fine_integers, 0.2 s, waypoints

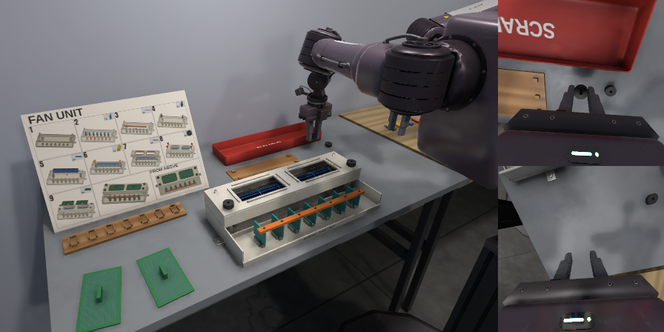R 398 -120 137, 0 1 -100, 100 0 0, 34. L 605 50 48, -1 1 -100, 17 -99 -1, 25. Base. Camera -330 674 569, 80 -32 -51, -37 -93 1
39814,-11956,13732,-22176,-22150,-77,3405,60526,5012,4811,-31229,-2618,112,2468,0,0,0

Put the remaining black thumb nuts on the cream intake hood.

39776,-11511,13732,-22093,-22203,24,3405,60488,5457,4811,-31291,-2499,21,46,-1721,1976,1732
